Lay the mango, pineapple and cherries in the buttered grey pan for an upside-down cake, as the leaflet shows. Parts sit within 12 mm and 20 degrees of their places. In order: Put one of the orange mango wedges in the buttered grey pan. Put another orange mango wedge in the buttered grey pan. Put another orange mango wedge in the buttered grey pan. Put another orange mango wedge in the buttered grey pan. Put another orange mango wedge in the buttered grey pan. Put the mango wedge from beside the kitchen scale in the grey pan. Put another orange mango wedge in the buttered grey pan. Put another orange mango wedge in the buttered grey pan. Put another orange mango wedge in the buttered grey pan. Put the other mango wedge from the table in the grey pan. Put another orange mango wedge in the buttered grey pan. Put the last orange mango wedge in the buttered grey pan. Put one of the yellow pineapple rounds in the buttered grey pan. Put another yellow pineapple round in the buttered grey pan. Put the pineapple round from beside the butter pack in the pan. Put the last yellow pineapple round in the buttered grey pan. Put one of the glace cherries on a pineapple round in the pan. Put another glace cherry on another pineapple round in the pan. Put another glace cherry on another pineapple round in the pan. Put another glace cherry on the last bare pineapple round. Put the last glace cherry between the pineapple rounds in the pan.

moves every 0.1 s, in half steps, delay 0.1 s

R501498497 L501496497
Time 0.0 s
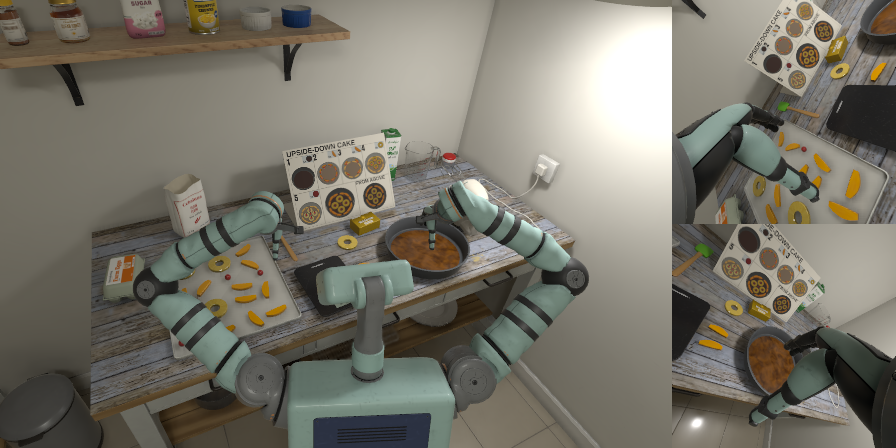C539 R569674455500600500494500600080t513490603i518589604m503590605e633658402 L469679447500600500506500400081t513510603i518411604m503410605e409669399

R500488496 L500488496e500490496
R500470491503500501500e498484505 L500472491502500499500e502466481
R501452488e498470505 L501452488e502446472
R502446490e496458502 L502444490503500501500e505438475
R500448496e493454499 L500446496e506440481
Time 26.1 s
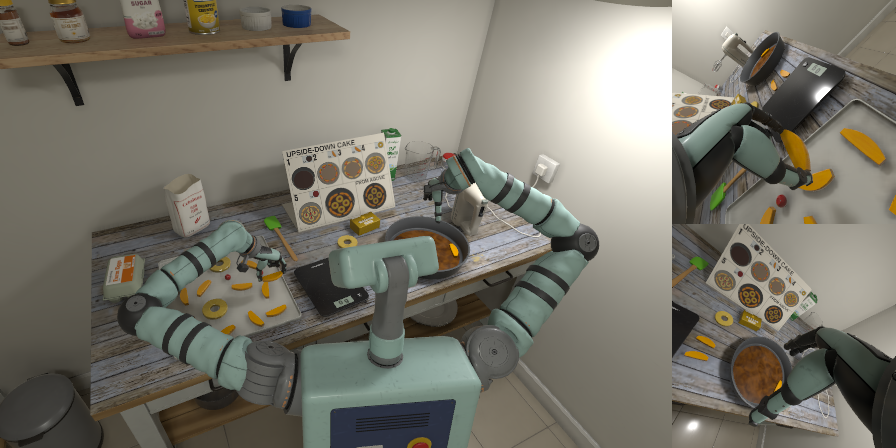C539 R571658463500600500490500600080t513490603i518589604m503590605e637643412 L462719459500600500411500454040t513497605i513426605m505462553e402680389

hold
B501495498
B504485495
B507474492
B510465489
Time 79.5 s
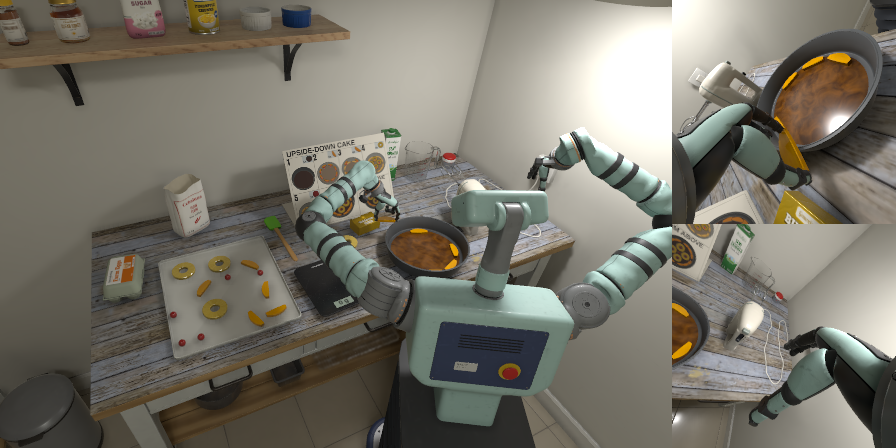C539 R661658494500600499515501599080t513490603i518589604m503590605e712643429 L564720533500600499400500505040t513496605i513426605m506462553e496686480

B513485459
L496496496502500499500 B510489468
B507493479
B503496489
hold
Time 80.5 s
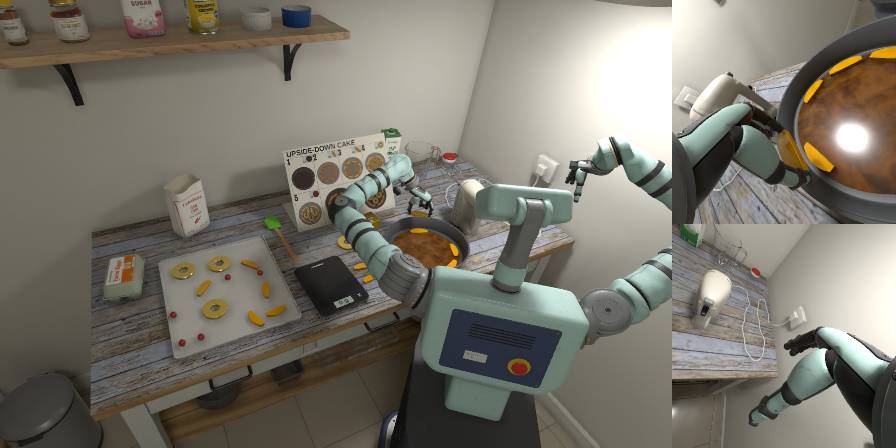C539 R678658490500600499525500597080t513490603i518589604m503590605e723643419 L586720539500600500401500516040t513496605i513426605m506462553e513686494

hold
L499494494
L504488478500504500500
L511484459500508500500
L523484444500516500500t499492500
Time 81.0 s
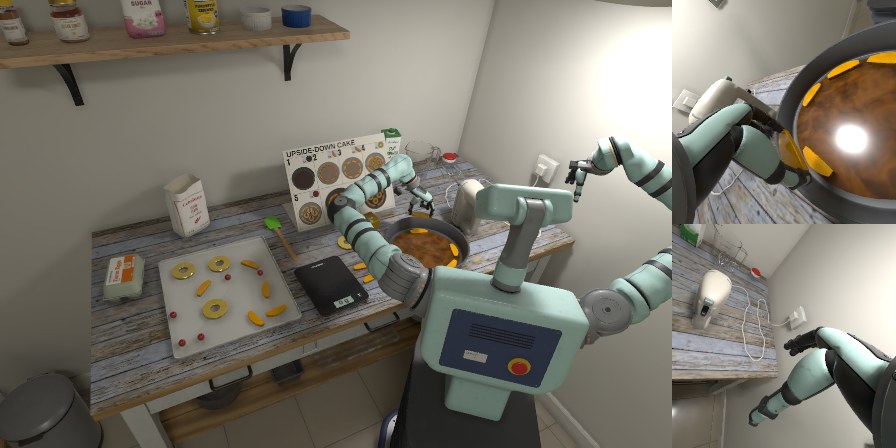C539 R678658490500600500525500597080t513490603i518589604m503590605e723643419 L586718536500600500402500518040t513496605i513426605m506462553e513686493

L535488440500526500500
L541494457500534500500
L546500479500536500500
L547508499500536500500
L546520511500536500500
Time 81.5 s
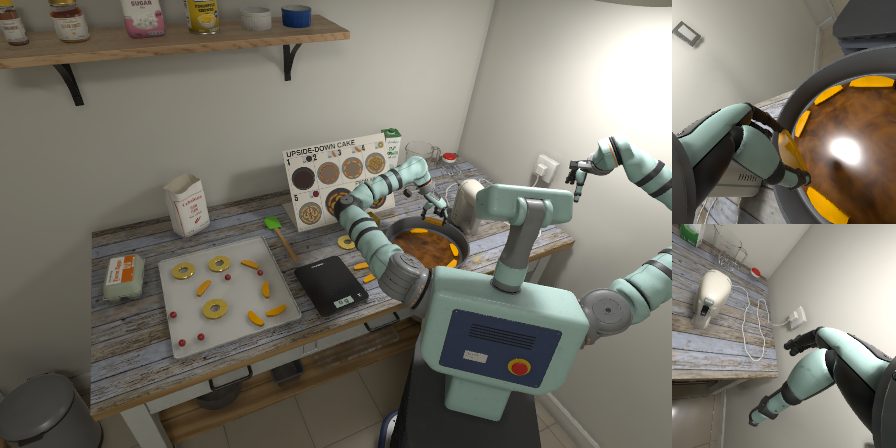C539 R678658490500600500525500597080t513490603i518589604m503590605e723643420 L598718527500600500412500547039t512496605i513426605m506462553e521687498

L544538521500536500500
L538556523500532500500
L526566516500522500500
L513570507502510499500
L503556501
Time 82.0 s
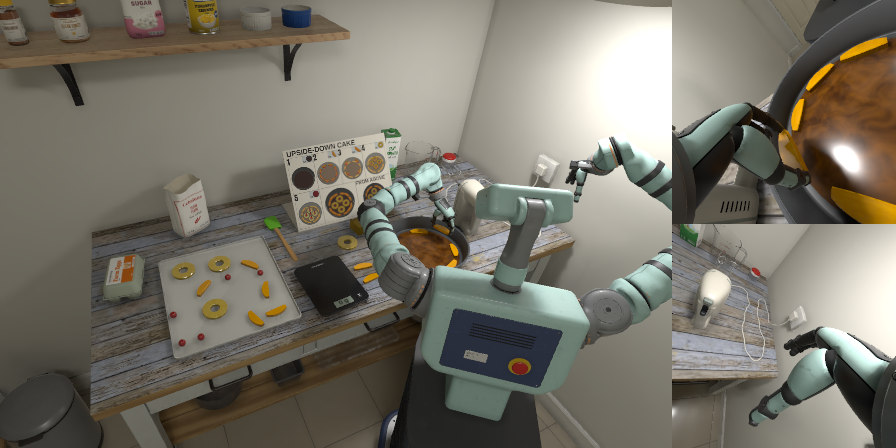C539 R679658490500600500525500597080t513490603i518589604m503590605e723643419 L607734531500600499426501567039t512496605i513426605m506462553e537696502

L496536497
L496516497
hold
hold
Lt502492500
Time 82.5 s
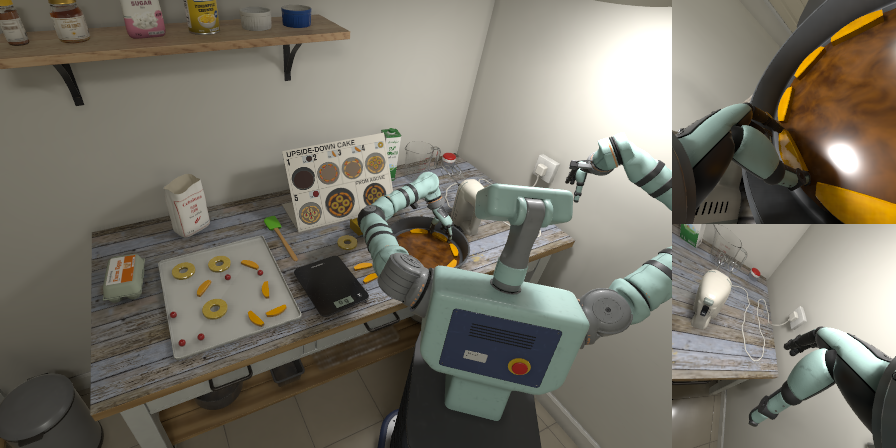C539 R678658490500600500525500597080t513490603i518589604m503590605e723643419 L607739531500600500426500567039t512496605i513426605m506462553e537699501

hold
hold
hold
L498496496
hold
hold
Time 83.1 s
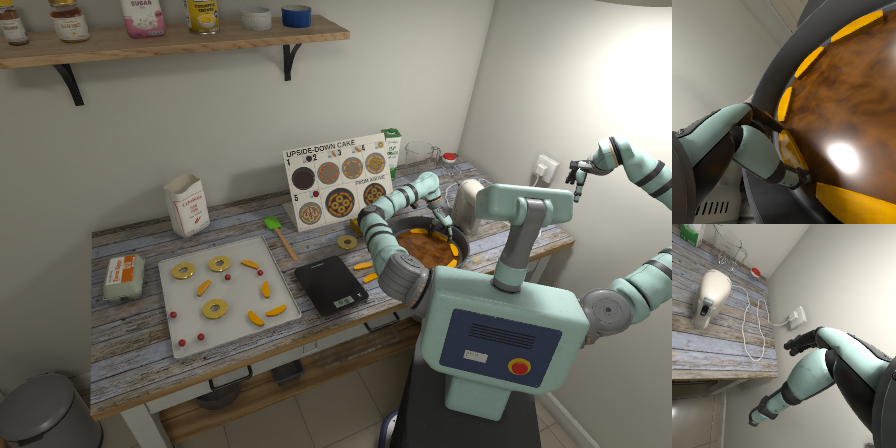C539 R679658490500600500525500597080t513490603i518589604m503590605e723643419 L607739531500600500426500567039t513496605i513425605m506462553e537699501

Lt499495500i500505500
Lt500498500i500502500
Lt500501500i500499500
Lt500501500i500499500
Lt500502500i500498500
Lt500502500i500498500
Lt500505500i500495500m500500501
Li500496500m500501504
